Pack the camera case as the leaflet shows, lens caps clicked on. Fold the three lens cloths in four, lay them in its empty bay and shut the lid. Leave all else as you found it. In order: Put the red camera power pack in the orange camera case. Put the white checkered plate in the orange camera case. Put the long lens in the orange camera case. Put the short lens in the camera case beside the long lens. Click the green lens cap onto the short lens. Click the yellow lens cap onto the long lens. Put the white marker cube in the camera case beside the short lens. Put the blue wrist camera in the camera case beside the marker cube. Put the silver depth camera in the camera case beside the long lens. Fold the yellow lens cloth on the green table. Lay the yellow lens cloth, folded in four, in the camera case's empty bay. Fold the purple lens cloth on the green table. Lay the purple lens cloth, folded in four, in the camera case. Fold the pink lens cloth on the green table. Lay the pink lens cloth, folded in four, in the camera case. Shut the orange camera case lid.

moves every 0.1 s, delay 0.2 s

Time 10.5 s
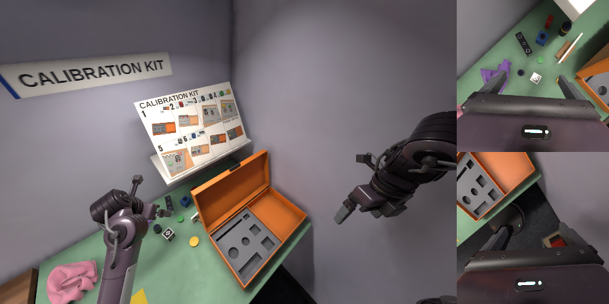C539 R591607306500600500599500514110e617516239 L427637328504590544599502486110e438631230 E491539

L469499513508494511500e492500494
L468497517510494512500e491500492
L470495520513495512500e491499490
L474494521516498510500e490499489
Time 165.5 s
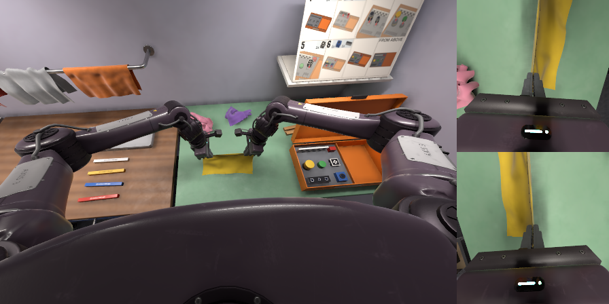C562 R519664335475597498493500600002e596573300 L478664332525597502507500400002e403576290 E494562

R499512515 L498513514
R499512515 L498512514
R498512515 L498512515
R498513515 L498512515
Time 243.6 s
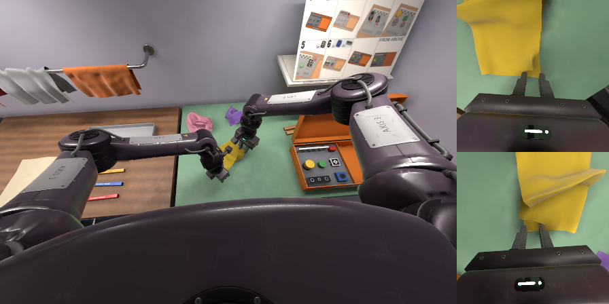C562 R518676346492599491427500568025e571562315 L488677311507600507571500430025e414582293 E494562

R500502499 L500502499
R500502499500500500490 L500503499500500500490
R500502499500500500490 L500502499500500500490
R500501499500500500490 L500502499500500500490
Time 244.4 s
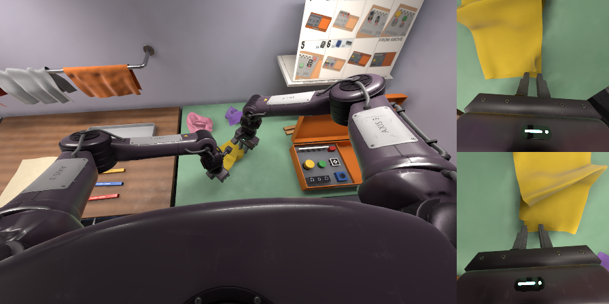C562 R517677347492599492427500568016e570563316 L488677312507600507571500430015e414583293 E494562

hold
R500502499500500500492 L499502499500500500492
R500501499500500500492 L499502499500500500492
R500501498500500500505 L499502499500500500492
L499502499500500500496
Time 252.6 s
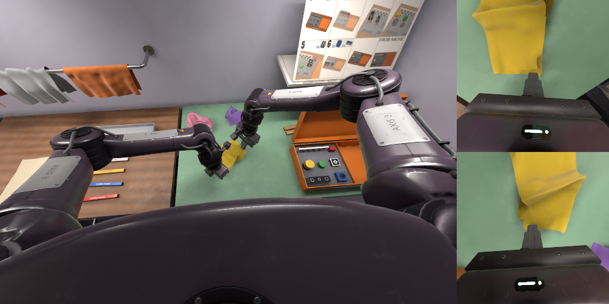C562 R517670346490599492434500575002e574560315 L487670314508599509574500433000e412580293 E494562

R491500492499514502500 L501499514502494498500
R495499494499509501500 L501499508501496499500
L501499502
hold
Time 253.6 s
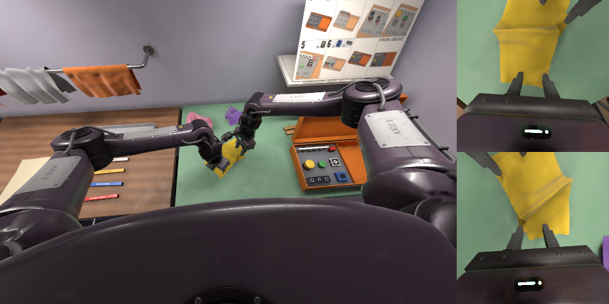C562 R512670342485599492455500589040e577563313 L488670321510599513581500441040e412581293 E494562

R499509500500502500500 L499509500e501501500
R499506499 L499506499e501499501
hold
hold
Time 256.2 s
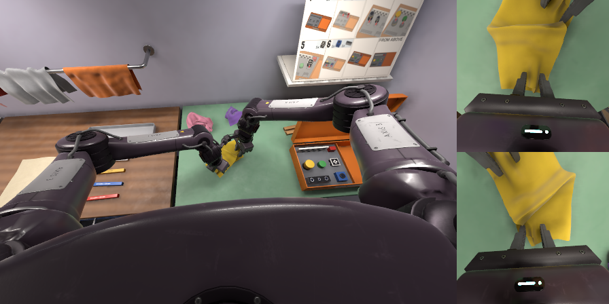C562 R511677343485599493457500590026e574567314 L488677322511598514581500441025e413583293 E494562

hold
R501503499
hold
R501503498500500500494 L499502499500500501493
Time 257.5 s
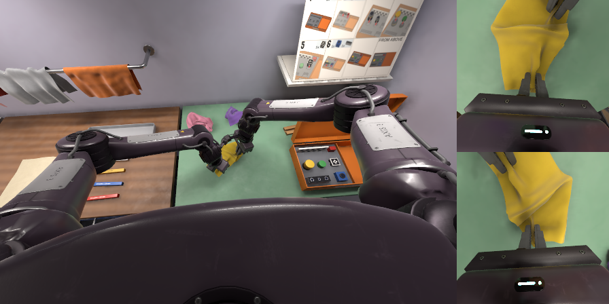C562 R511677343484599494457499590007e574567314 L488677322510598514581500441010e413583293 E494562

L499502499500500500495
L499502499500500501495
hold
hold
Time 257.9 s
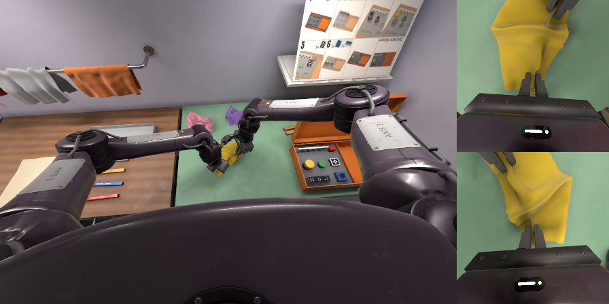C562 R511677343484599494457499590007e574567314 L488677322511598514581499441009e413583293 E494562

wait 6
L499503499
hold
hold
L498502499
hold
hold
hold
hold
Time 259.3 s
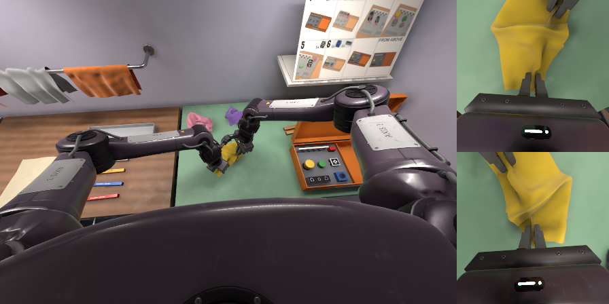C562 R511677343484599494457499590007e574567314 L488677322510599514581500441009e413583293 E494562

L499503499
hold
L499502499
hold
hold
hold
hold
hold
hold
hold
hold
hold
hold
hold
hold
L499503499
hold
L499502499
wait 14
R501497500 L498496499
R502490501 L498489498
R502485502500500500495 L499484498
R503483501 L499483497
R503483501 L498484497
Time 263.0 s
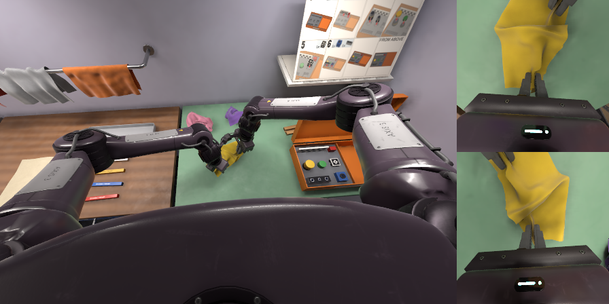C562 R512674343484599493457499590006e575566313 L487674321510599514581500441008e412582292 E494562

R502483501 L498484497
R502483502 L498484497
R502485501 L498485498
R501492500 L499491498
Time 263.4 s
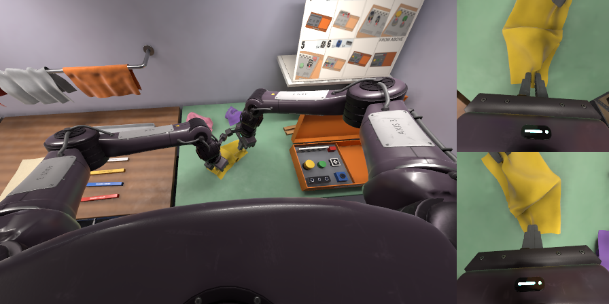C562 R513667344484599493457499590000e578563313 L487667321510599514581500441008e410580293 E494562

hold
hold
hold
R500499499 L500499499
hold
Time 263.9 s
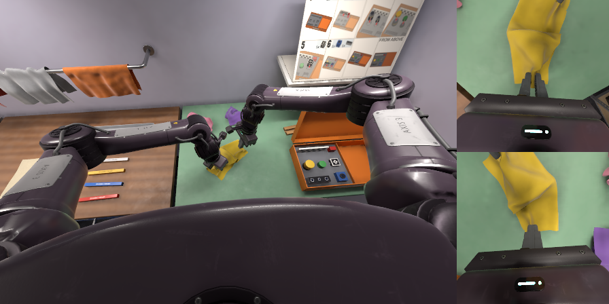C562 R513664345485599493457500590000e579561313 L486664320510599514581500441008e410578293 E494562

R500500498500500500534
R498506497
R497512495
R496515495
R497515495
R498512496
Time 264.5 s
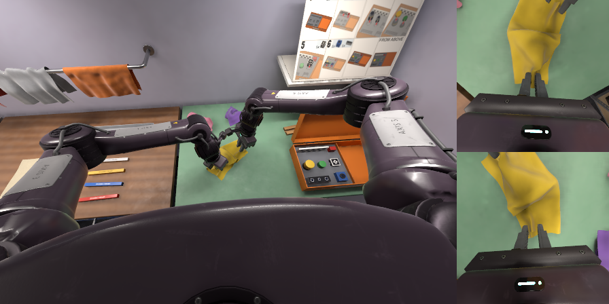C562 R512668344484599493457500590026e578562313 L486664320510599514581500441008e410578293 E494562

R499510498
R500509498
R500508498
R500505499
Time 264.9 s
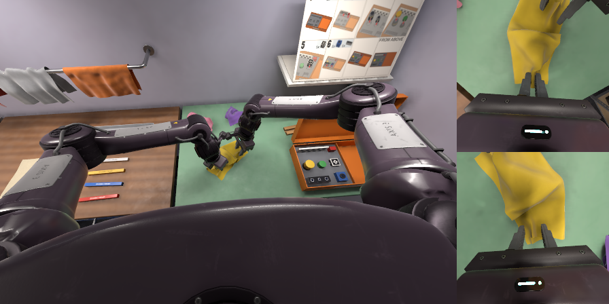C562 R512673343485599493457500590034e576566313 L486664320510599514581500441008e410578293 E494562

hold
hold
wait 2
R500500499
R500501499
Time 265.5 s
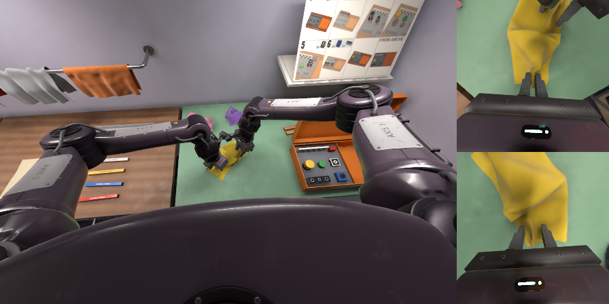C562 R512675342485599493457500590034e576567313 L486664320510599514581500441008e410578293 E494562

R500501499
hold
R500501499
R500502499
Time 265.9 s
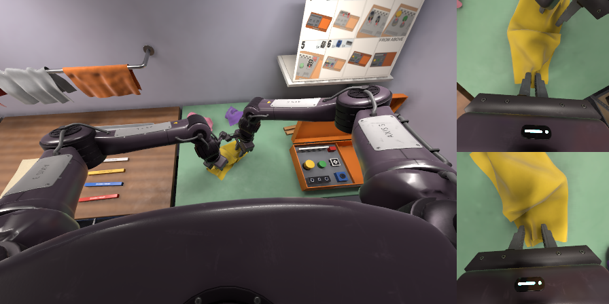C562 R512676343485599493457500590034e575567313 L486664320510599514581500441008e410578293 E494562

R500502499500500500492
hold
hold
R500500499500500500490
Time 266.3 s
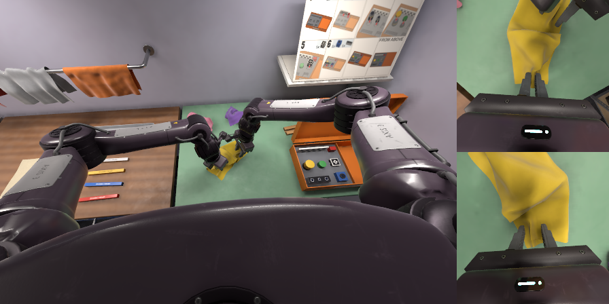C562 R512677343484599493457500590034e575568313 L486664320510599514581500441008e410578293 E494562

R500501499
hold
R500501499500500500494
hold
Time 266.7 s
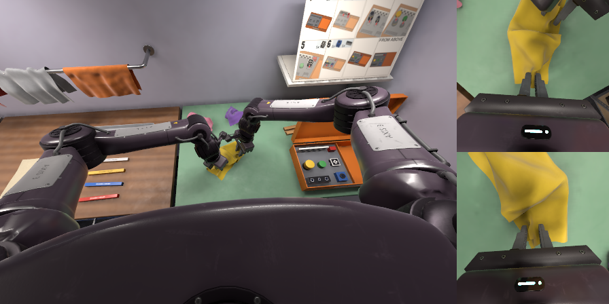C562 R512677343485599493457500590023e575568313 L486664320510599514581500441008e410578293 E494562

R500501499500500500497
hold
R500501499500500500494
hold
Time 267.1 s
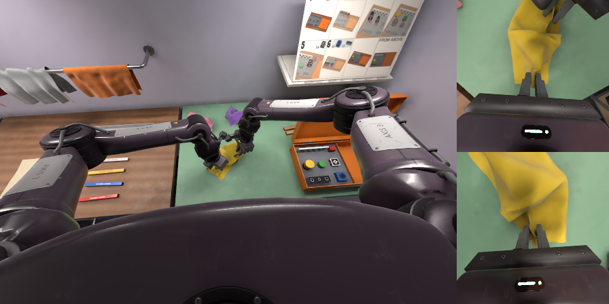C562 R512677343485599493457500590015e575568313 L486664320510599514581500441008e410578293 E494562

R500501499500500500492
hold
hold
hold
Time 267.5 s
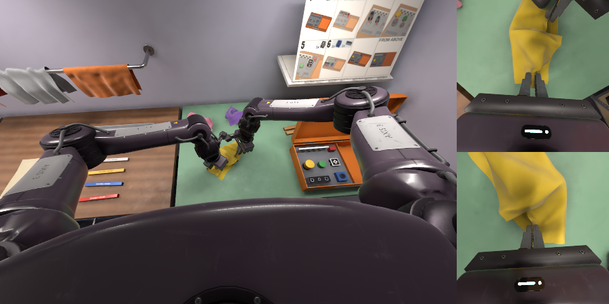C562 R512677343485599492457500590002e575568313 L486664320510599514581500441008e410578293 E494562

R500495500 L499498498
R501489500 L499496498
R502485501 L498494498
R502484500 L498494497
R502484500 L499495497
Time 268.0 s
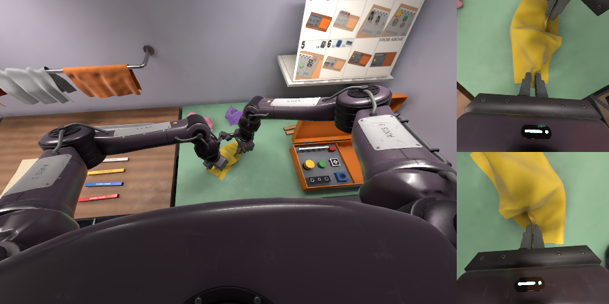C562 R512675343485599492457500590002e576567313 L486663320510599514581500441008e409578293 E494562

R502484501 L499495498
R502485501 L498495498
R502485501 L498495498
R501485501 L499495498
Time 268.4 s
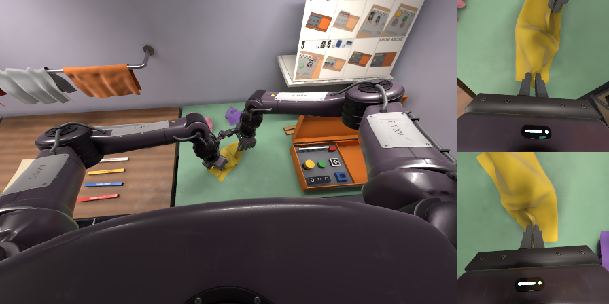C562 R513668344485599493457500590002e578563313 L486661319510599514581500441008e408577293 E494562

R502486501 L499495498
R501490500
hold
L500499499
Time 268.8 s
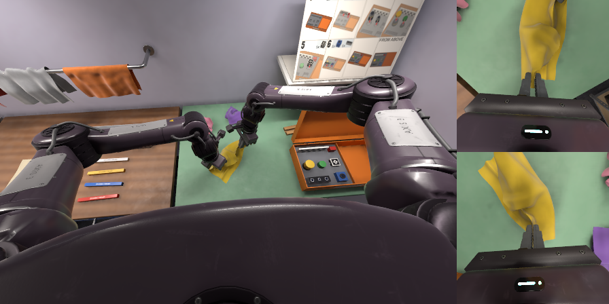C562 R514662345485599492457500590002e580560313 L485659319510599514581500441008e408576293 E494562

R500500499
hold
hold
hold
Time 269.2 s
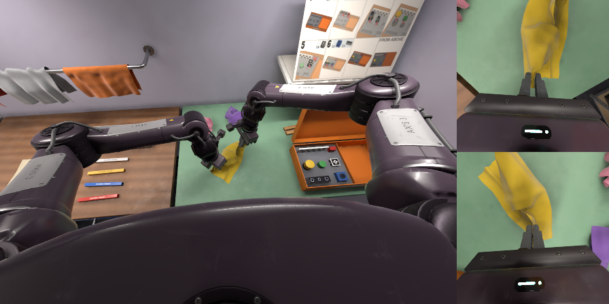C562 R514661345485599492457500590002e580560313 L485659319510599514581500441008e408576293 E494562

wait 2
R501507500
R502515501
R502519501
R502518502501500500500
R502518501
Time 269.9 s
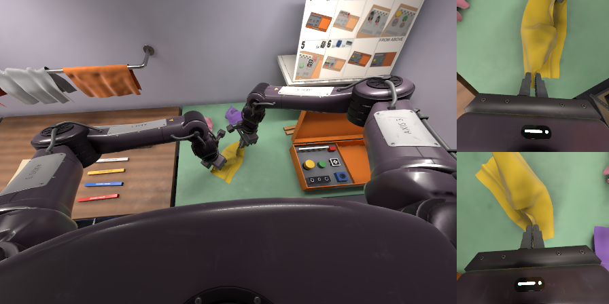C562 R514664345485599492457501590002e579562313 L485659319510599514581500441008e408576293 E494562

R501516501
R501510500
hold
hold
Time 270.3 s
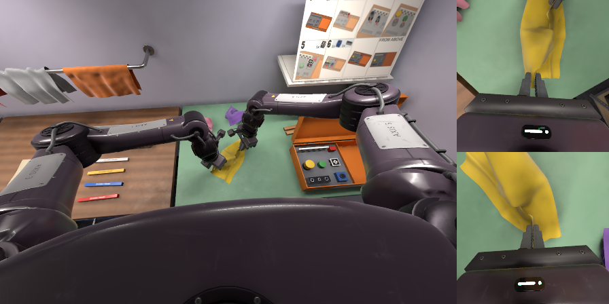C562 R515673346485599492457500590002e577566312 L485659319510599514581500441008e408576293 E494562

hold
hold
R500500499500500500538
hold
hold
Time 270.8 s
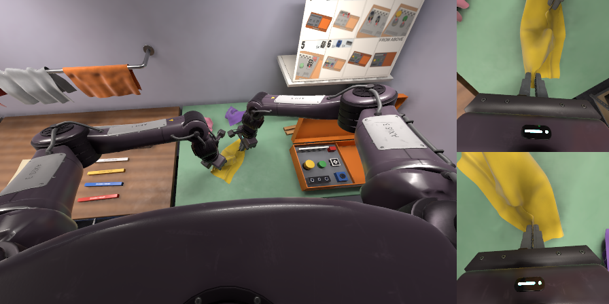C562 R515673346485599493457500590002e577566312 L485659319510599514581500441008e408576293 E494562

hold
hold
hold
hold
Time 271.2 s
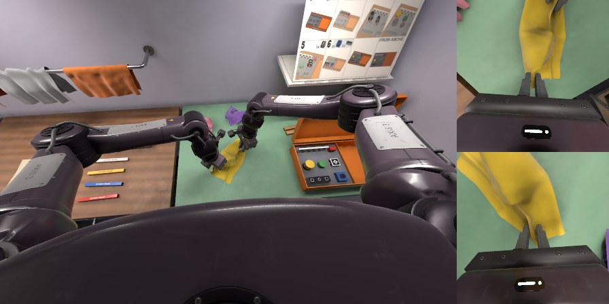C562 R515674346485599493457500590022e577567312 L485659319510599514581500441008e408576293 E494562

hold
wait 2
R500494499 L495492501e497489503
R501489499 L491485504e493481504
R501487500 L489482505e492480503
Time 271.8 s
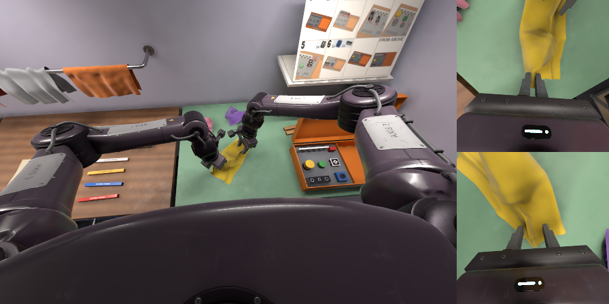C562 R515674346485599493457500590040e577567312 L485659319510599514581500441008e408576293 E494562

R501488500 L488483504e492481502
R500488500e499492502 L486484504500504500500e487480499
R501488500 L483486505501507499500e483482494
R502490502 L481486506501508499500
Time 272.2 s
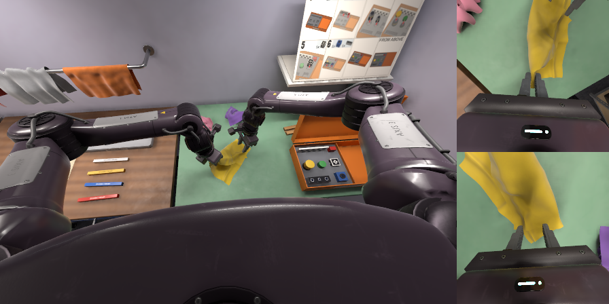C562 R516669346485599493457500590040e579564312 L481652321510598514581500441008e404568294 E494562

R504494503 L480487505501508499500
R506496506 L481487505501508499500
R506496506 L482486506501508499500
R506495505 L482486506501508499500
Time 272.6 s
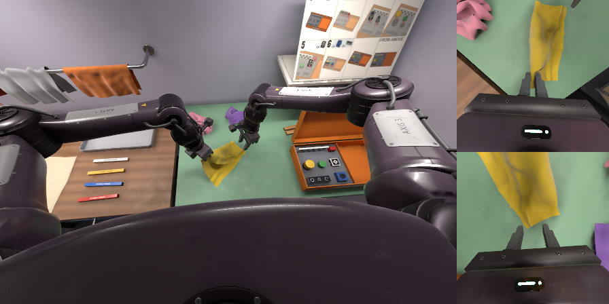C562 R517665348485599493457500590040e580561313 L473646324513598514574500432008e396561290 E494562

R506495504 L483488504501508499500
R504497502 L489492502
hold
hold
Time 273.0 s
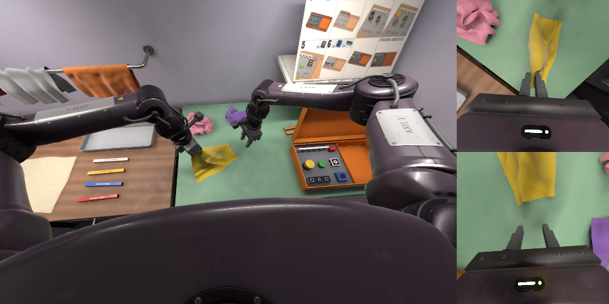C562 R520663351485599493457500590040e581560313 L464640327517598514564500423008e388557284 E494562

hold
hold
hold
hold
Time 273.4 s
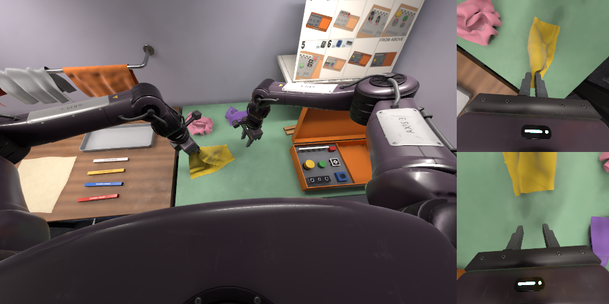C562 R520663351485599493457500590040e580560313 L464640327516598514564500423008e388557284 E494562

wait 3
R500499498500501501510 L501498499501501499500
R501496491498503506500 L505490500502502498500
R503492483496506511500 L508482501503504496500
R504490480496507513500 L510478502504505495500
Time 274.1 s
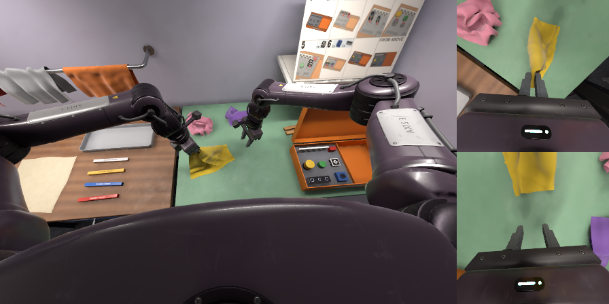C562 R519663351484598493458500591040e581560312 L464640327517598514563500423008e388557284 E494562

R503489480496507513500 L511478502504505495500
R503489480495507513500 L511477502503505495500
R502489481495507514500 L510478502503504495500
R502489481495507514500 L510479502503504494500e497493497
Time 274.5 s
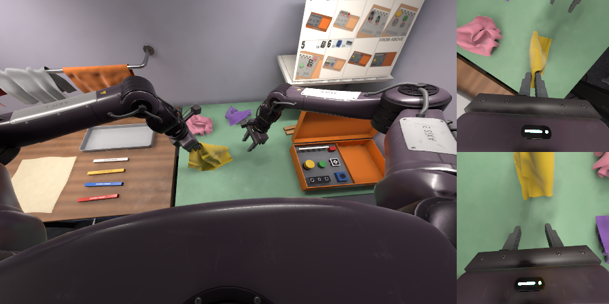C562 R520660343466594490467499594050e594561305 L468631328525595518558500419008e386555282 E494562

R502489481496507514500 L510478501504505494500
R498491486497506514500 L510477501504505495500
R493493491498506514500 L509478501504505495500
R491494495499506514500 L508478501503505494500
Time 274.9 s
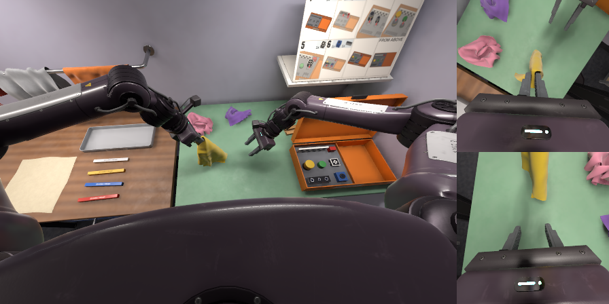C562 R521655335446584488478499597050e606563295 L472622329534592520552500415008e384553280 E494562

R491494495499506514500 L506478501502505494500
R491493495499506515500 L505478499502506494500
R491493494499506515500 L505478498503506494500
R492493494499506514500 L505477498503506494500
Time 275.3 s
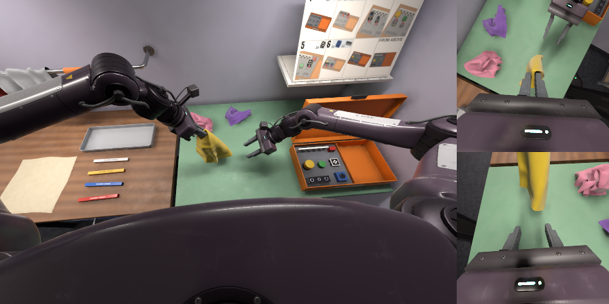C562 R518653333429570492487498599050e612566288 L476612330542588521546500411008e382551278 E494562

R492493495499506514500 L505477499503506494500
R492492496499506514500 L505478499503505494500
R492493495499506514500 L505478499502505494500e496494496
R492493495499506515500e501508494 L505477499502506493500
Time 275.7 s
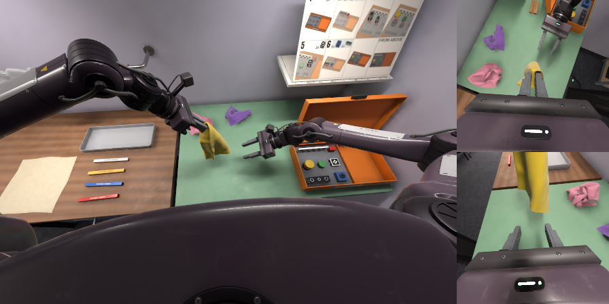C562 R515650331415553498496498600050e615569282 L478602330552583521537500407008e380550275 E494562

R493493495499505514500e500508495 L505478499502506494500
R496495497500503508500 L502487499502503496500
hold
L500499499500500500500
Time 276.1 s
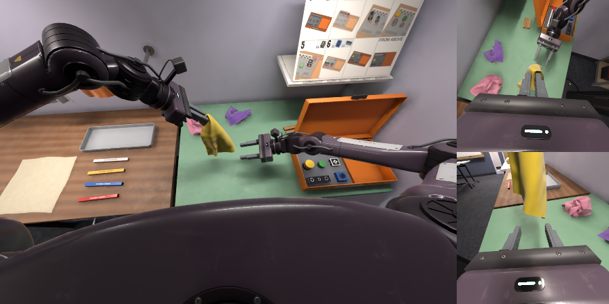C562 R511647329406534505505500600050e616572278 L481593330561577519529500404008e378547273 E494562

L500499499
hold
hold
hold
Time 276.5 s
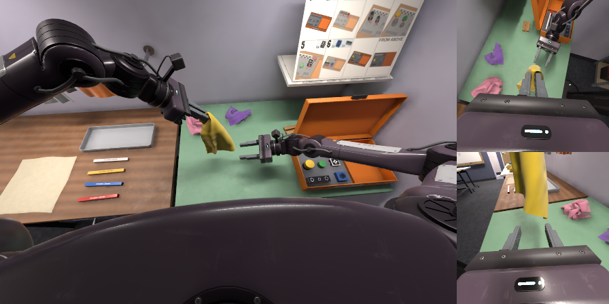C562 R511646329405532506506500600050e616573278 L481592330562576519529500404008e378547273 E494562

hold
hold
hold
hold
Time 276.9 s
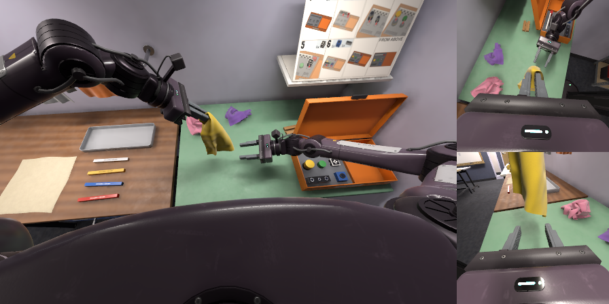C562 R511646329405532506506500600050e616573278 L481592330562576519529500404008e378547273 E494562

hold
hold
hold
hold
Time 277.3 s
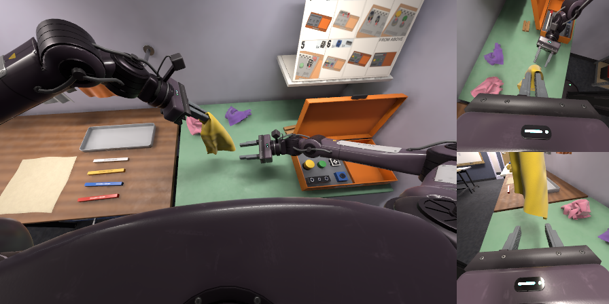C562 R511646329405532506506500600050e616573278 L481592330562576519529500404008e378547273 E494562

hold
hold
hold
hold
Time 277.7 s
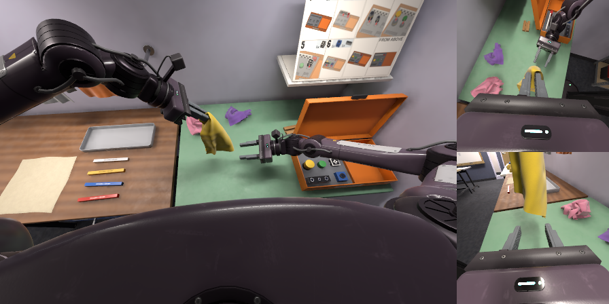C562 R511646329405532506506500600050e616573278 L481592330562576519529500404008e378547273 E494562

hold
hold
hold
hold
